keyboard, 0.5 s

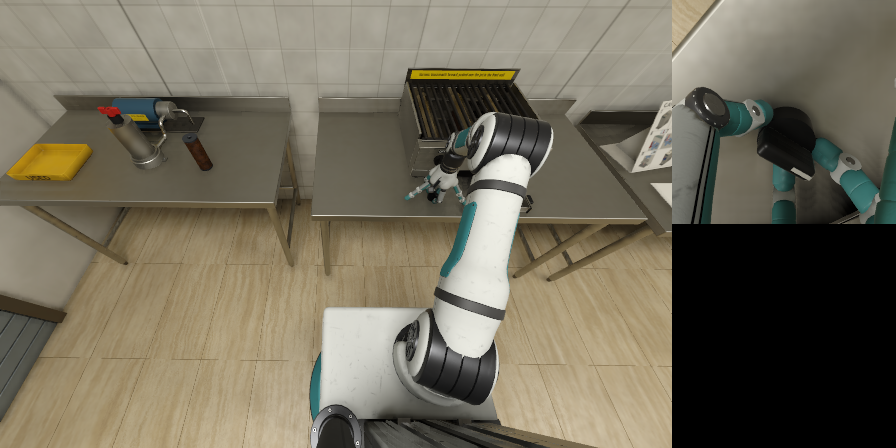R 393 785 645, 0 100 0, 11 0 99, 38, tips 0 -27 146, 112 -37 130, 17 23 147, -15 21 147, -109 -35 133. Base. Camera 803, 0 84 54, 100 0 0

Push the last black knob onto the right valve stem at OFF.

> x17 thumb 0 5 -2 index -10 3 9 middle -3 -4 -2 ring 2 -3 -1 little 12 4 10
